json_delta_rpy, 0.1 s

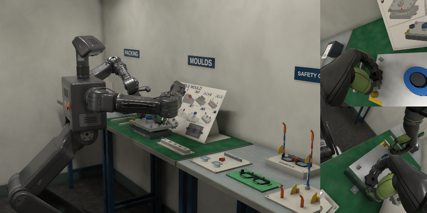R 418 -48 90, -1 2 -100, -44 90 2, 31, tips 15 23 124, 24 70 126, 6 69 125, -10 43 56, -22 42 50. L 386 158 88, -1 -1 -100, -72 -69 1, 32, tips 15 -22 124, 24 -69 125, 6 -69 125, -10 -43 56, -22 -42 51. Base. Camera -385 -1927 600, 38 90 -20, 92 -39 -1

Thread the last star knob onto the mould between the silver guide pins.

{"right": {"position": {"x": -0.8, "y": -1.2, "z": 4.8}, "grip": 0.17}, "left": {"position": {"x": -0.3, "y": -0.5, "z": 0.7}, "grip": 0.18}}
